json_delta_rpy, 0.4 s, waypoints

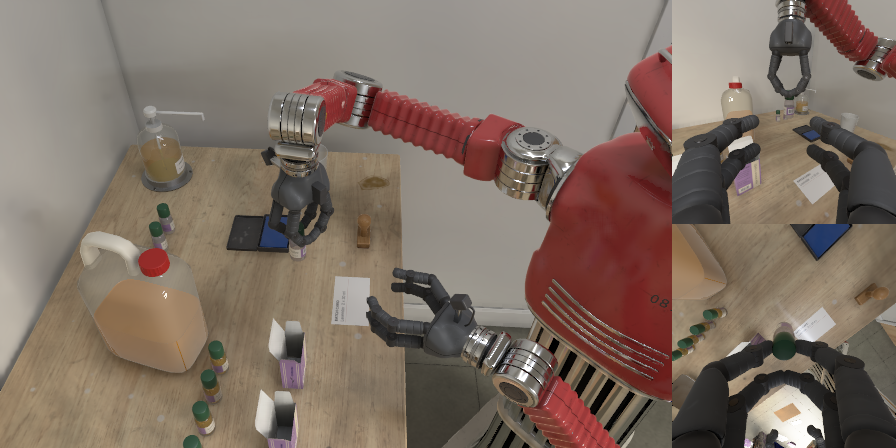R 387 -433 256, 0 -1 -100, -100 -7 0, 19, tips 19 -17 145, 18 18 146, -18 4 141, -18 -5 141. L 362 -250 233, 20 -98 -1, -98 -20 0, 56, tips 18 36 146, 18 -36 146, -18 -36 146, -18 36 146. Camera 806 134 967, -47 -54 -70, -75 66 0

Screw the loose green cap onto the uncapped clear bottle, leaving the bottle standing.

{"right": {"position": {"x": -8.5, "y": 58.4, "z": 4.3}, "rotation": {"roll": 0.7, "pitch": 0.1, "yaw": 31.0}, "grip": 0.03, "thumb": {"thumb_x": -0.1, "thumb_y": 34.0, "thumb_z": -19.5}, "index": {"index_x": 0.0, "index_y": -47.3, "index_z": -31.9}, "middle": {"middle_x": 0.0, "middle_y": -31.8, "middle_z": -23.1}, "ring": {"ring_x": 0.0, "ring_y": 32.0, "ring_z": -23.1}}, "left": {"position": {"x": 9.0, "y": -62.0, "z": -25.8}, "rotation": {"roll": -0.3, "pitch": 0.1, "yaw": 3.3}, "index": {"index_x": 0.0, "index_y": 0.2, "index_z": 0.2}, "middle": {"middle_x": 0.0, "middle_y": 0.2, "middle_z": 0.2}, "ring": {"ring_x": 0.0, "ring_y": -0.2, "ring_z": 0.2}}}
